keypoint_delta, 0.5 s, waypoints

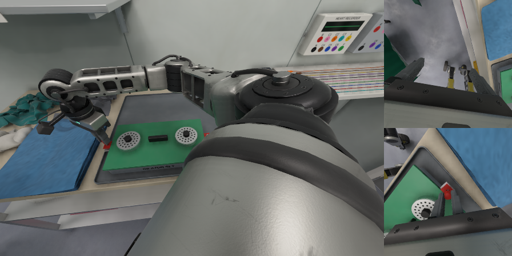R -310 379 289, 0 100 0, -92 0 40, 16. L -518 210 -73, 0 100 0, 50 0 87, 110. Base. Head -60 48. Camera 466, 0 74 67, 100 0 0

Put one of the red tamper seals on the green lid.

R500513499485500507515500494 L500500500 B500500500
